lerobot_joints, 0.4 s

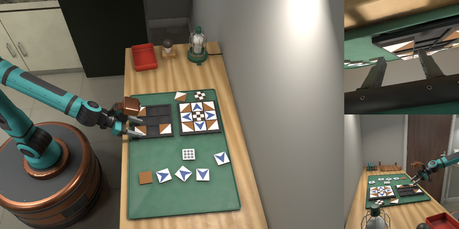R joints 16 -12 128 57 21 -68, 660 -101 909, 82 8 -57, -9 100 0, 62. Camera 843 -811 1935, -3 61 -80, 100 1 -3
{"j1.pos": 15.9, "j2.pos": -12.4, "j3.pos": 127.6, "j4.pos": 57.5, "j5.pos": 20.7, "j6.pos": -68.1, "grip.pos": 57}

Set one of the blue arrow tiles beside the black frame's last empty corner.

{"j1.pos": 23.9, "j2.pos": -4.2, "j3.pos": 118.5, "j4.pos": 62.7, "j5.pos": 37.2, "j6.pos": -84.0, "grip.pos": 57}
